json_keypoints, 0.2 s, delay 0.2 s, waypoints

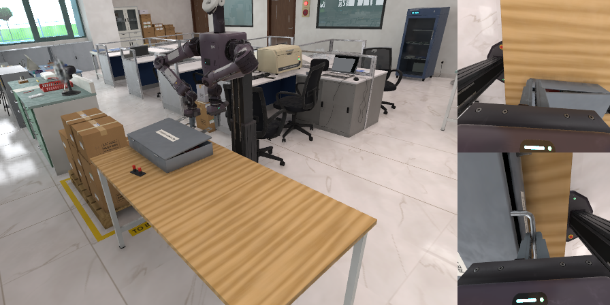R 218 -172 926, 10 0 -100, -100 -1 -10, 9. L 265 192 1043, -1 0 -100, 100 0 -1, 5. Base. Camera 1251 1528 1674, -56 -70 -44, -77 64 -5
{"right": {"points": [206.0, -171.5, 1045.4, 232.2, -171.9, 927.4, 203.6, -172.2, 924.5]}, "left": {"points": [265.3, 191.7, 1163.3, 277.1, 191.8, 1043.2, 252.0, 191.7, 1043.3]}, "base": [0.0, 0.0, 0.000]}

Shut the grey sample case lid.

{"right": {"points": [202.0, -171.7, 1026.2, 227.2, -172.2, 908.2, 201.4, -172.4, 905.5]}, "left": {"points": [264.2, 192.4, 1163.1, 277.7, 192.5, 1043.1, 250.2, 192.5, 1043.2]}, "base": [0.0, 0.5, 0.000]}
